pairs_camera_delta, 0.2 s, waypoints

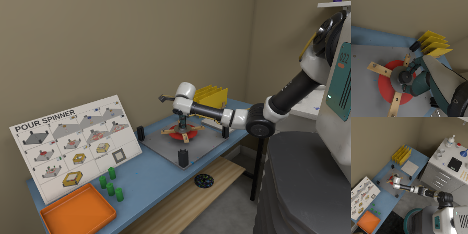R 39 32 1015, 6 90 43, 1 -43 90, 40, tips 15 19 124, 24 74 125, 6 74 125, -10 40 60, -22 39 55. Base. Camera 573, -5 -90 -44

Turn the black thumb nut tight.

position x=-1 y=-1 z=+0 rotation rx=-1.4 ry=-23.1 rz=-11.1 grip=+1 thumb thumb_x=+0 thumb_y=+0 thumb_z=+0 index index_x=+0 index_y=+0 index_z=+0 middle middle_x=+0 middle_y=+0 middle_z=+0 ring ring_x=+0 ring_y=+0 ring_z=+3 little little_x=+1 little_y=+0 little_z=+2 | base forward=+0 left=+0 turn_left=+0.0
